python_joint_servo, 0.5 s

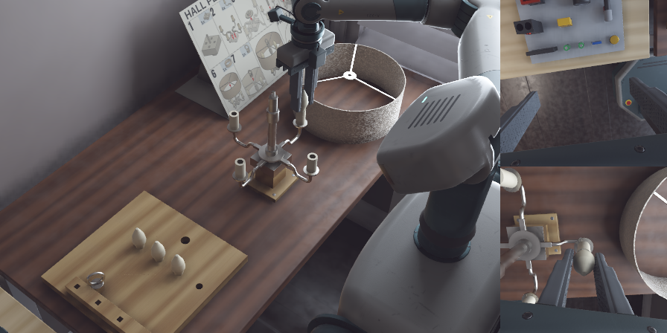R joints 100 68 -96 109 -86 92 51, 537 -435 175, 0 -1 -100, -20 -98 1, 29. L joints 8 116 8 118 121 -92 28, 388 488 359, 0 0 -100, 0 -100 0, 128. Torso joints 638. Base. Camera -60 542 1127, 42 -56 -71, -79 -61 0
right.servo_j([1.739, 1.194, -1.673, 1.895, -1.498, 1.606, 0.897])
right.gripper.move(0.029)
left.servo_j([0.143, 2.028, 0.145, 2.051, 2.109, -1.606, 0.492])
left.gripper.move(0.128)
torso.move(0.638)
base.move(0.000, 0.000, 0.000)

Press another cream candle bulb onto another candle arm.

right.servo_j([1.750, 1.193, -1.661, 1.887, -1.481, 1.621, 0.890])
right.gripper.move(0.042)
left.servo_j([0.141, 2.028, 0.145, 2.051, 2.108, -1.605, 0.492])
